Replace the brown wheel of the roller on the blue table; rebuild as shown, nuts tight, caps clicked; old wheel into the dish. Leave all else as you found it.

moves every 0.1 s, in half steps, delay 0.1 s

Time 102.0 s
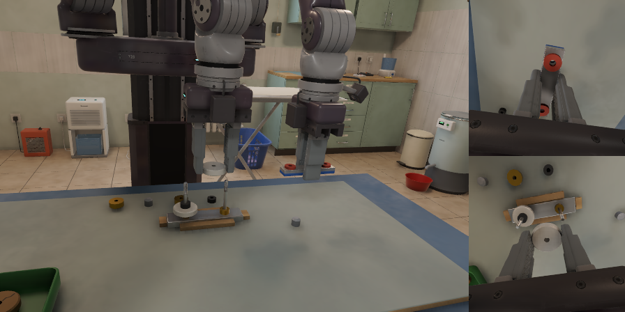C520 R499549371500600500596500526039e463445409 L535554382500600500528500404019e522445428

R519498506
R504498502
hold
hold
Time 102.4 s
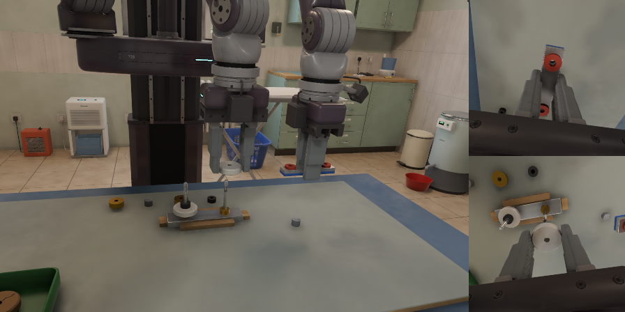C520 R502549372500600500596500526039e465446409 L535554382500600500528500404019e522445428

hold
hold
R497498503
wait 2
R497498501
hold
R497500503
R495508511
R494516519
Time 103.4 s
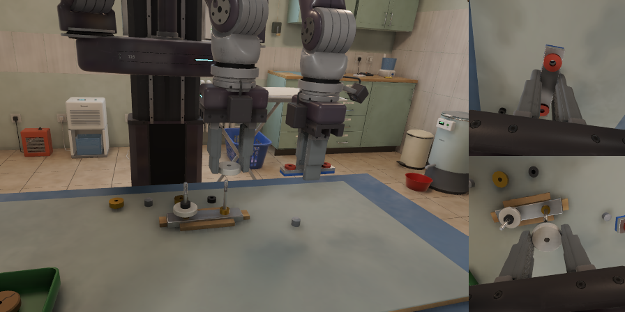C520 R502549373500600501596500526039e465446409 L535554382500600500528500404019e522445428

R495518517
R495516511
R496512505
R497510503
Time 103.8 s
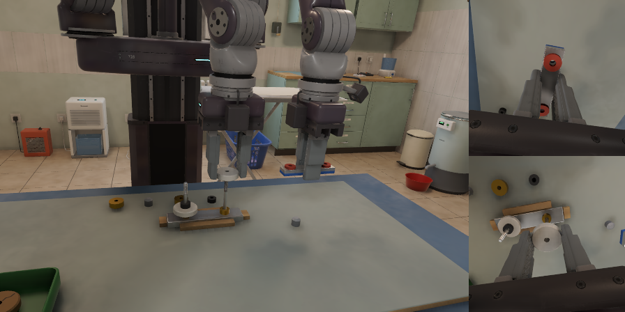C520 R501553375500600500596500526039e465447410 L535554382500600500528500404019e522445428

R497510503
R498510504
R499506502
hold
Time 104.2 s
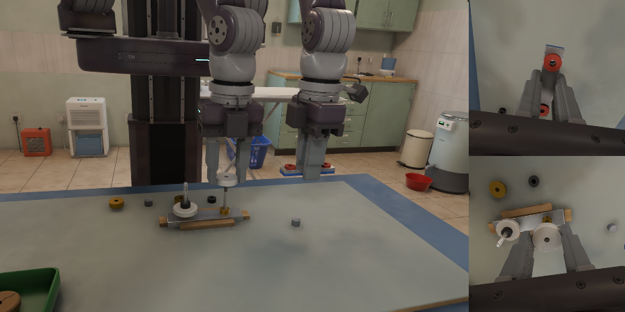C520 R501555375500600501596500526039e466449410 L535554382500600500528500404019e522445428

hold
hold
R497512501
R497526501
R497536501
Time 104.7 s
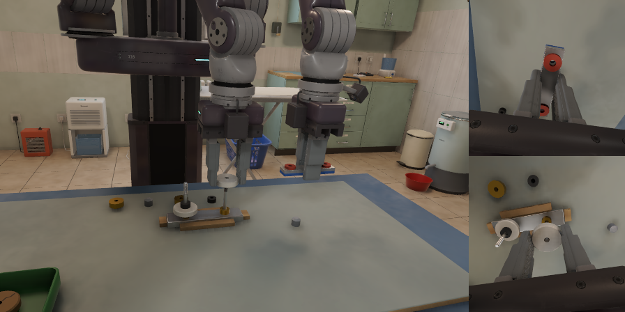C520 R501557375500600501596500526039e466451409 L535554382500600500528500404019e522445428

R497536501
R497534503
R499528502498500499500
R499522502
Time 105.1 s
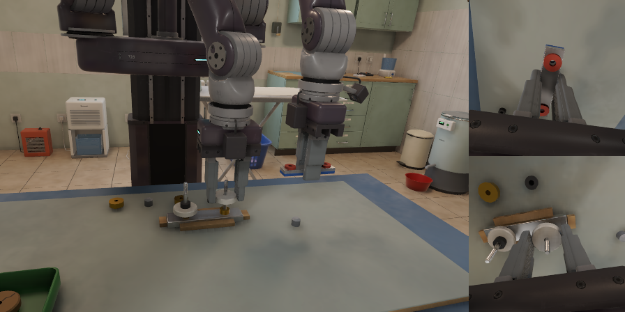C520 R501565375500600501596500526039e468457408 L535554382500600500528500404019e522445428

R497514501
hold
hold
hold
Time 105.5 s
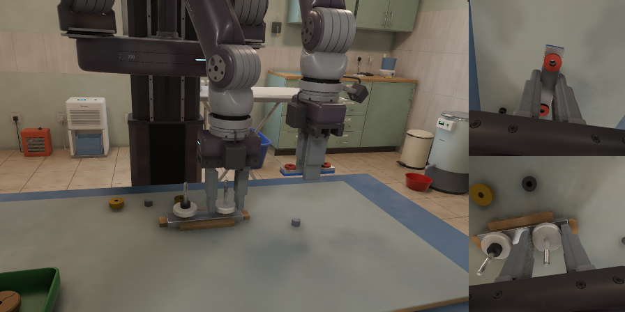C520 R501568375500600500596500526039e468458408 L535554382500600500528500404019e522445427

R497500501500500500512
hold
R499498502
hold
R497486507
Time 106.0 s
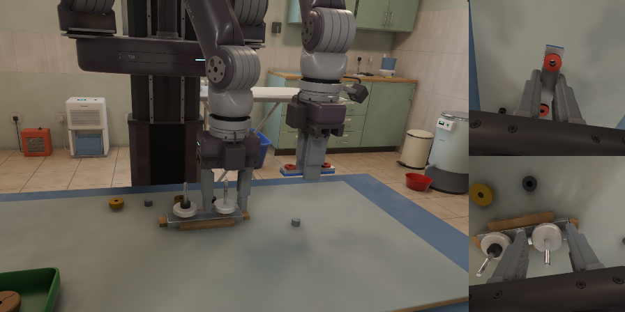C520 R501568375500600500596500526051e468458408 L535554382500600500528500404019e522445428

R491470516
R482470538
R468492569
R465508578
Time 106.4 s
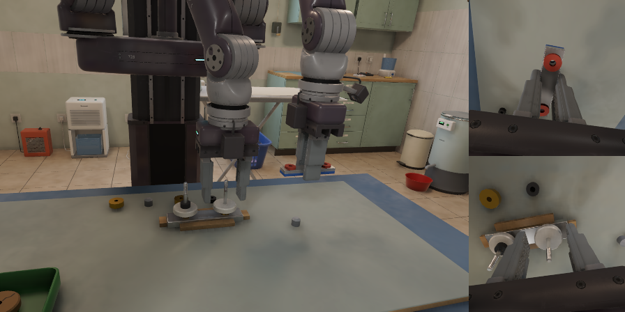C520 R499564380501600500596500526051e467451411 L535554382500600500528500404019e522445427

R472512566
R480508542
R490504519
R496500505
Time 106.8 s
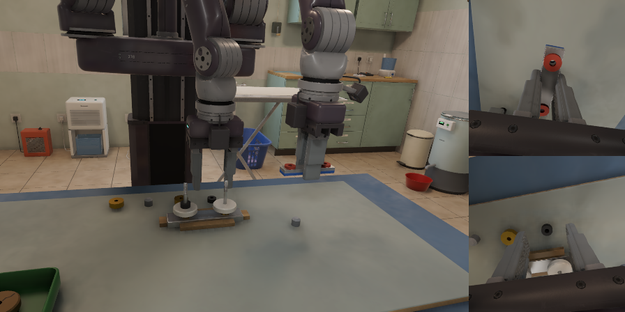C520 R494566392500600500596500526051e467448415 L535554382500600500528500404019e522445427

hold
hold
R500514496499498502477
R502528490
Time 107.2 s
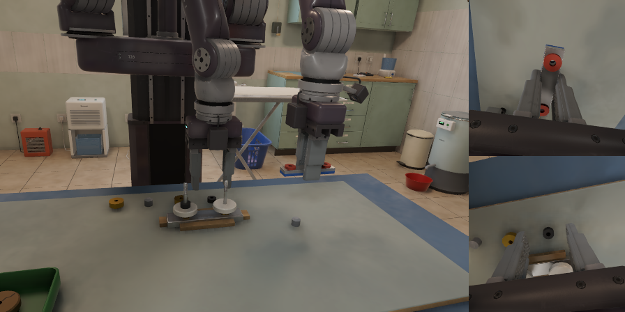C520 R494566392500600500596500527051e468450415 L535554382500600500528500404019e522445427

R501532492500500500500
R502526496
R500514500
hold
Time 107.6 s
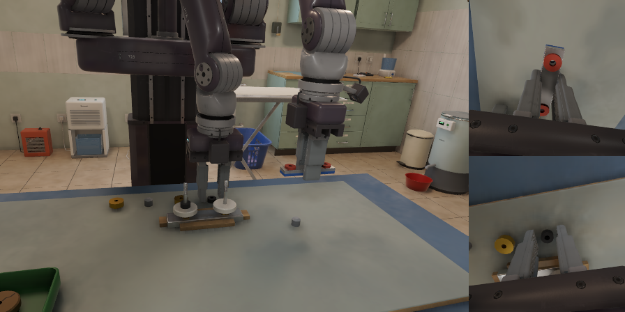C520 R495573390499600500596501527028e469455413 L535554381500600500528500404019e522445427

R497498501
hold
R497498501500500500472
hold
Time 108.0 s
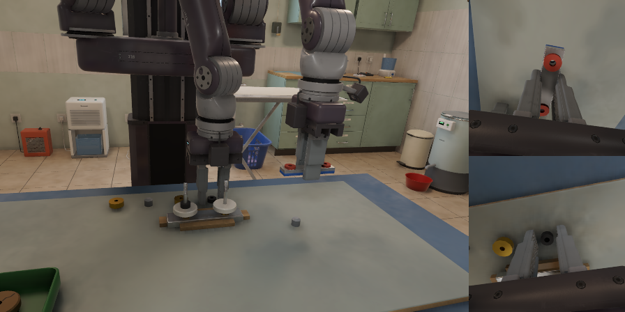C520 R494573390500600500596500527028e469455413 L535554382500600500528500404019e522445427

hold
hold
R499494502
R501474498
